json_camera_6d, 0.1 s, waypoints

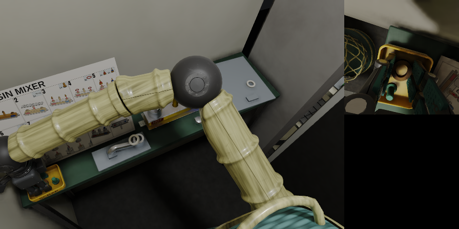R -419 219 783, -9 54 84, -47 -76 44, 33. Base. Camera 832, 8 -54 -84
{"arm": {"position": [-0.419, 0.219, 0.783], "rotation": [-0.876, 0.358, -0.323, -0.474, -0.761, 0.442], "gripper": 0.033}, "base": [0.000, 0.000, 0.000]}

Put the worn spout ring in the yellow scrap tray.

{"arm": {"position": [-0.419, 0.220, 0.784], "rotation": [-0.871, 0.364, -0.330, -0.483, -0.758, 0.438], "gripper": 0.033}, "base": [0.000, 0.000, 0.000]}
